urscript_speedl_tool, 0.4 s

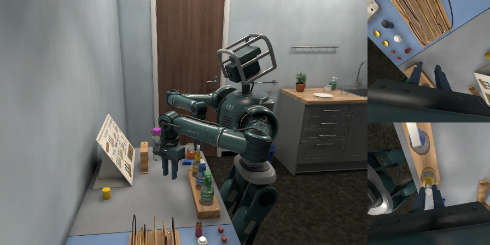R 76 560 1215, 0 100 0, -99 0 -11, 18. L -49 505 866, 0 100 0, -78 0 63, 32. Base. Camera 753, 0 33 94, 100 -1 0

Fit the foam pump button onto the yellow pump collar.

speedl(in_tool([0.003, 0.001, -0.006, 0.00, 0.00, 0.00]), a=5) # right
rq_move(255) # right
speedl(in_tool([0.000, 0.000, 0.000, 0.00, 0.00, 0.00]), a=5) # left
rq_move(182) # left
set_base([0.000, 0.000, 0.000])
